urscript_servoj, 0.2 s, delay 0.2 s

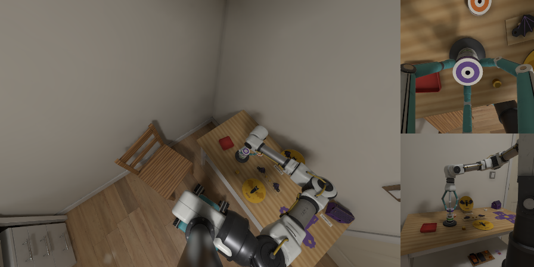R joints 75 28 -99 102 72 -77 -126, 534 -37 120, 0 0 -100, -92 -40 0, 50, tips 0 -31 199, 28 16 199, -27 16 200. Torso joints 490. Base. Camera 30 28 1214, 37 24 -90, 54 -84 0
servoj([1.3019, 0.4806, -1.7322, 1.7866, 1.2623, -1.3497, -2.1929])
rq_move(182)
set_thumb([0.000, -0.031, 0.199])
set_index([0.028, 0.016, 0.199])
set_middle([-0.027, 0.016, 0.200])
set_torso([0.490])
set_base([0.000, 0.000, 0.0000])

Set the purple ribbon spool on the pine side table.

servoj([1.3133, 0.4636, -1.7221, 1.8975, 1.2582, -1.4007, -2.0748])
rq_move(203)
set_thumb([0.000, -0.022, 0.198])
set_index([0.018, 0.011, 0.197])
set_middle([-0.016, 0.009, 0.197])
